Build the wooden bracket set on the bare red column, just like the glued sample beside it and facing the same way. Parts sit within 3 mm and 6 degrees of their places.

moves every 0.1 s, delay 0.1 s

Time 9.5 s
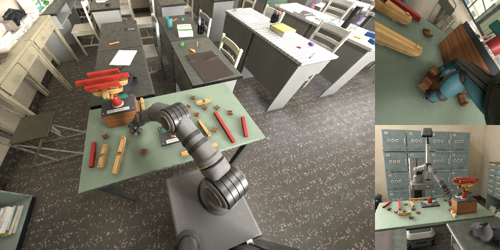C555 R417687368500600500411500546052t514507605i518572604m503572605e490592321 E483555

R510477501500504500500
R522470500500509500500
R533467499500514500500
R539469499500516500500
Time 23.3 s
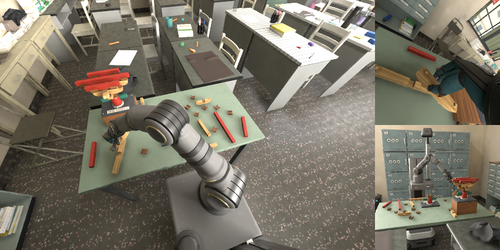C555 R408660334500600501406500534015t514525605i518553605m503552606e488568298 E483555

R559478529500523499500
R559480529500523499500
R559481529501523499500
R560483529501523499500
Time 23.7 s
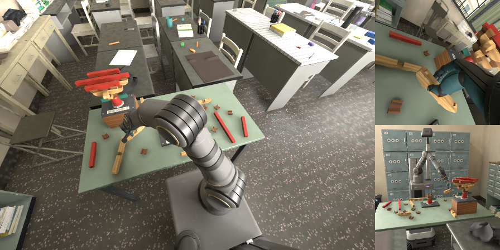C555 R428652344501600502418500557015t514525605i518553605m503552606e497558292 E483555

R560484528501523499500
R561486529500523499500
R561488529500523499500
R561491529500523499500
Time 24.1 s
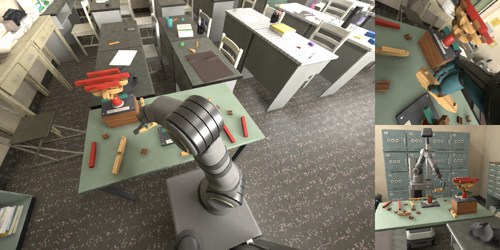C555 R448647353502600502436500577015t514525605i518553605m503552606e504553286 E483555

R560496528500522499500
R557501526500521499500
R547508522500518499500
R531514515500513499500
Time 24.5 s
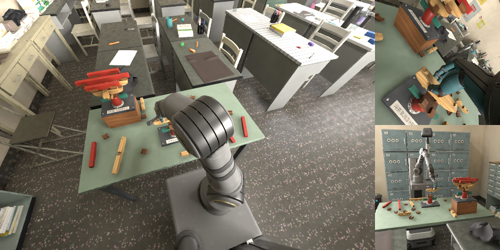C555 R467646362503600501457500590015t514525605i518553605m503552606e507551284 E483555

R517515508500508499500
R507510504
hold
hold
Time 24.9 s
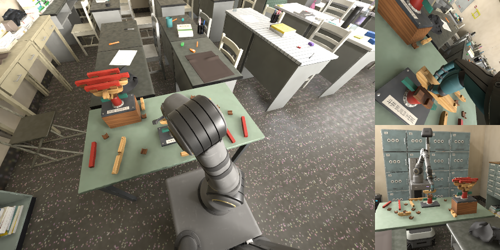C555 R473650365504600501466501594015t514525605i518553605m503552606e505552285 E483555

hold
R500503500501500499500
R500507500502499498500
R500510500502499497500
R500510500502499498500
